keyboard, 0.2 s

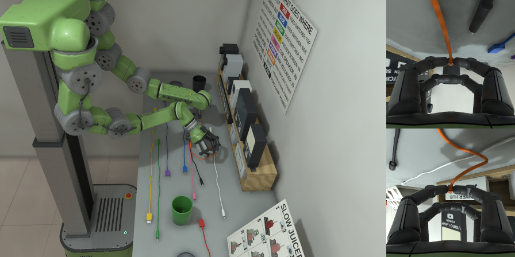R 189 995 928, 71 57 -42, 50 1 86, 6, tips 20 -11 131, 18 11 131, -18 5 132, -18 -5 132. L 125 1022 1330, 3 64 77, -100 0 3, 6, tips 18 11 130, 18 -11 130, -18 -6 129, -18 6 129. Base. Camera 1070, 6 68 73, 100 -9 0

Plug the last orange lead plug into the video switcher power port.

R> d3 f2 w7 q8 x6 L> d2 r17 s25 k1 e7 x6 thumb 0 -3 -2 index 0 5 -4 middle 0 4 -4 ring 0 -4 -4
